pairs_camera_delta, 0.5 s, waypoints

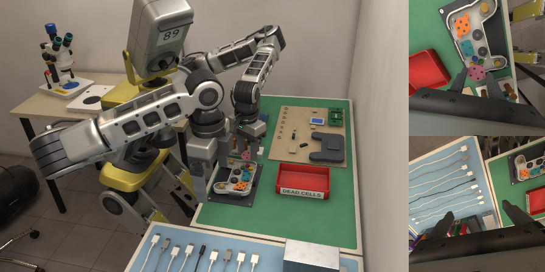R 18 90 760, 9 83 54, 39 -53 75, 110. L 133 52 1109, 9 83 55, -65 -37 66, 42. Base. Camera 738, -9 -83 -54

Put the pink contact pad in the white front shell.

R: position x=+0 y=+0 z=+0 | L: position x=-2 y=+24 z=+9 rotation rx=-0.3 ry=+0.0 rz=+0.0 grip=-4 | base forward=+0 left=+0 turn_left=+0.0
